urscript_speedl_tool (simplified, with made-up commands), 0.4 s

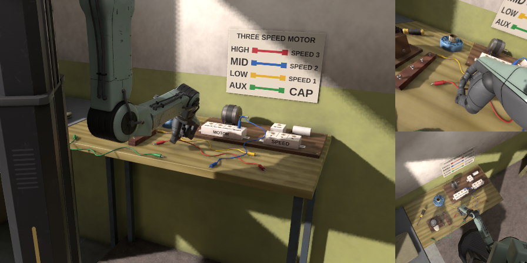R -72 507 1334, -32 94 13, 40 1 92, 0, tips 23 47 128, 26 61 130, 8 54 76, -14 52 68. Base. Camera 1330, 1 33 94, 100 -2 0

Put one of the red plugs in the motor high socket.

speedl(in_tool([-0.039, 0.001, 0.037, 0.00, 0.00, 0.00]), a=5)
rq_move(255)
set_thumb([-0.002, -0.024, 0.004])
set_index([-0.003, 0.029, 0.005])
set_middle([0.000, -0.001, 0.013])
set_ring([0.000, -0.005, 0.012])
set_base([0.000, 0.000, 0.000])
